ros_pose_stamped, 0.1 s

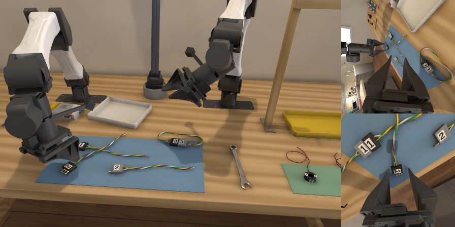R 461 -173 44, 4 7 -100, 46 89 8, 50. L 300 80 164, 12 -78 -61, -22 58 -79, 32. Camera 979 134 502, -85 -6 -52, -7 100 1
right_pose: {position: {x: 0.4609, y: -0.1733, z: 0.0436}, orientation: {x: 0.235, y: 0.971, z: 0.039, w: 0.009}}
right_gripper: {position: 0.0500}
left_pose: {position: {x: 0.2999, y: 0.0798, z: 0.1637}, orientation: {x: -0.129, y: 0.888, z: -0.442, w: 0.006}}
left_gripper: {position: 0.0322}

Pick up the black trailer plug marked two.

right_pose: {position: {x: 0.4609, y: -0.1733, z: 0.0436}, orientation: {x: 0.235, y: 0.971, z: 0.040, w: 0.009}}
left_pose: {position: {x: 0.2923, y: 0.0668, z: 0.1671}, orientation: {x: -0.136, y: 0.873, z: -0.469, w: 0.004}}
